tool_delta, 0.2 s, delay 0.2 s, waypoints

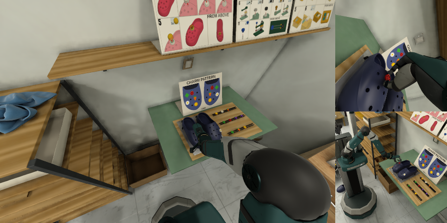R 204 674 392, 26 88 40, -27 -33 91, 12, tips 14 28 124, 15 66 126, 7 44 72. Base. Head 70 50. Camera 1618, 0 77 64, 100 0 0

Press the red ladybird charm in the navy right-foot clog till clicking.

R499500499500500499508t501494501i500503500m500500500 B499500500
